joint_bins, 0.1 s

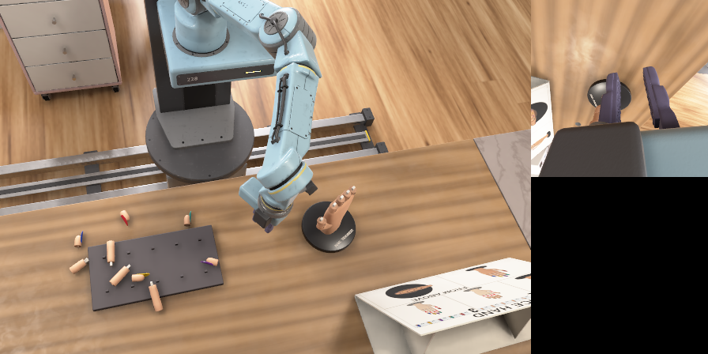R joints -24 65 -61 54 21 94 8, 742 24 162, 6 -8 -99, -83 -56 -1, 24. Torso joints 501. Base. Camera 1141 -174 1129, -46 20 -87, 23 97 10

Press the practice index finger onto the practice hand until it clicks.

133 130 126 133 133 119 119 86 129 128 128 128
